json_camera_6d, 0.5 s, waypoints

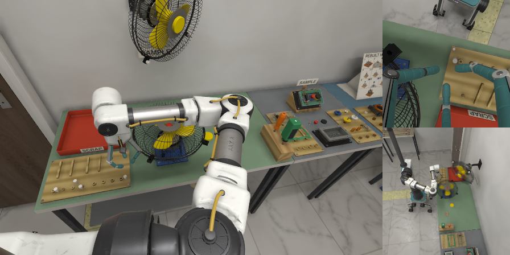R -253 130 780, -5 68 74, -100 -8 0, 33, tips 0 -21 199, 21 12 199, -21 12 199. Base. Camera 1601, 6 -69 -72
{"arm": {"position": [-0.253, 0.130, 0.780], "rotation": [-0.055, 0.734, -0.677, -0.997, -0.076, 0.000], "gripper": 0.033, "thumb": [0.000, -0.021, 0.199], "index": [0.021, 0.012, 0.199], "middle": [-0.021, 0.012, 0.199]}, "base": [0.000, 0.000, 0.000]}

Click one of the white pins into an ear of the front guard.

{"arm": {"position": [-0.277, 0.178, 0.818], "rotation": [0.085, 0.719, -0.689, -0.995, 0.021, -0.101], "gripper": 0.021, "thumb": [0.000, -0.017, 0.198], "index": [0.015, 0.008, 0.198], "middle": [-0.014, 0.008, 0.198]}, "base": [0.000, 0.000, 0.000]}
